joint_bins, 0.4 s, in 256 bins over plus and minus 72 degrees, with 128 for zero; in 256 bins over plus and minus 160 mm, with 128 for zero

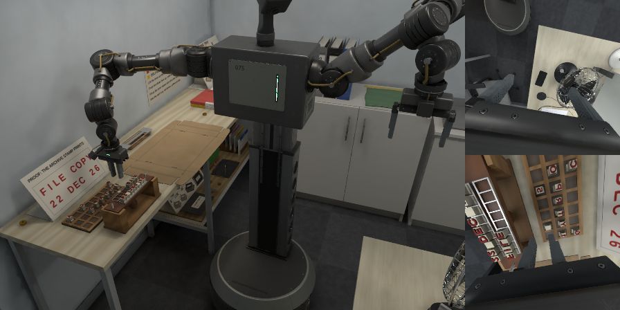R joints 86 75 -111 110 -67 -9 -59, 371 -504 126, 0 0 -100, 4 -100 0, 25. L joints 0 133 7 110 -77 42 118, 352 524 502, 0 0 -100, 0 100 0, 110. Torso joints 821. Base. Camera 1315 448 976, -77 -36 -52, -41 91 -2

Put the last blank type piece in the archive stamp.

118 125 119 117 148 126 119 58 129 128 128 129 128 128 128 255 128 128 128 128
